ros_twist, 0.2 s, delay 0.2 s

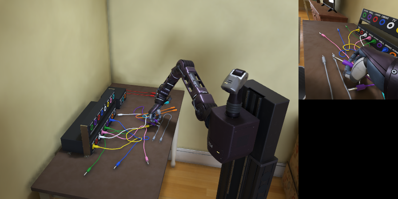R 189 -499 67, -2 44 -90, 100 4 0, 1, tips 15 31 89, 15 51 91, 6 38 52, -8 36 47, -18 35 43. Base. Camera 841 850 1054, -36 -80 -48, -92 40 1

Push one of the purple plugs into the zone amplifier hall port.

twist: {linear: {x: 0.000, y: 0.000, z: 0.000}, angular: {x: 0.00, y: 0.00, z: 0.00}}
gripper: {position: 0.000}
thumb: {thumb_x: 0.000, thumb_y: 0.000, thumb_z: 0.000}
index: {index_x: 0.000, index_y: 0.000, index_z: 0.000}
middle: {middle_x: 0.000, middle_y: 0.000, middle_z: 0.000}
ring: {ring_x: 0.000, ring_y: 0.000, ring_z: 0.000}
little: {little_x: 0.000, little_y: 0.000, little_z: 0.000}
cmd_vel: {linear: {x: 0.206, y: 0.156}, angular: {z: -0.29}}
